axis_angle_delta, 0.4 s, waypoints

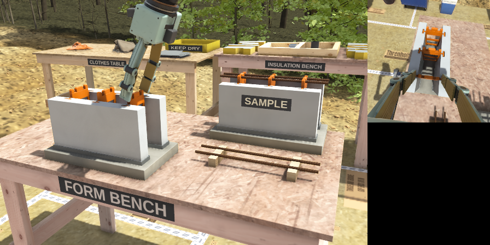R 905 -424 939, 39 1 -92, 1 -100 0, 92. Base. Camera 336 414 1185, 42 -84 -33, -90 -44 -3

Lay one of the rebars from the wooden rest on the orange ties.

position: -5.5 -1.1 2.5; rotation: -0.35 0.93 -0.11 0.7; gripper: 5.2
base: 0.1 0.0 0.0
